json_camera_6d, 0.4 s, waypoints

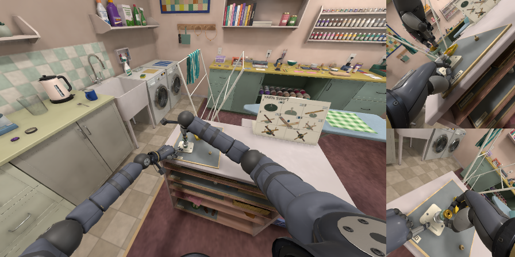R -45 44 751, 0 77 64, -1 -64 77, 14, tips 14 27 124, 16 66 125, 6 45 63, -10 43 56, -22 42 51. L -112 173 769, 25 51 83, -56 77 -30, 0, tips 33 -78 95, 28 -109 121, 6 -40 64, -9 -37 59, -22 -37 54. Base. Head -17 40. Camera 629, 0 -77 -64
{"right": {"position": [-0.045, 0.044, 0.751], "rotation": [-1.000, 0.004, -0.004, -0.005, -0.642, 0.767], "gripper": 0.014, "thumb": [0.014, 0.027, 0.124], "index": [0.016, 0.066, 0.125], "middle": [0.006, 0.045, 0.063], "ring": [-0.010, 0.043, 0.056], "little": [-0.022, 0.042, 0.051]}, "left": {"position": [-0.112, 0.173, 0.769], "rotation": [0.792, 0.384, -0.474, -0.557, 0.772, -0.305], "gripper": 0.000, "thumb": [0.033, -0.078, 0.095], "index": [0.028, -0.109, 0.121], "middle": [0.006, -0.040, 0.064], "ring": [-0.009, -0.037, 0.059], "little": [-0.022, -0.037, 0.054]}, "base": [0.000, 0.000, 0.000], "head": [-0.298, 0.698]}

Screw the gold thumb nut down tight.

{"right": {"position": [-0.046, 0.043, 0.754], "rotation": [-0.923, 0.245, -0.297, -0.384, -0.589, 0.711], "gripper": 0.019, "thumb": [0.013, 0.024, 0.124], "index": [0.016, 0.070, 0.125], "middle": [0.006, 0.044, 0.068], "ring": [-0.010, 0.041, 0.058], "little": [-0.022, 0.040, 0.054]}, "left": {"position": [-0.116, 0.187, 0.777], "rotation": [0.790, 0.389, -0.474, -0.573, 0.743, -0.346], "gripper": 0.000, "thumb": [0.033, -0.079, 0.095], "index": [0.026, -0.088, 0.126], "middle": [0.006, -0.040, 0.064], "ring": [-0.009, -0.037, 0.059], "little": [-0.022, -0.038, 0.054]}, "base": [0.000, 0.000, 0.000], "head": [-0.296, 0.698]}
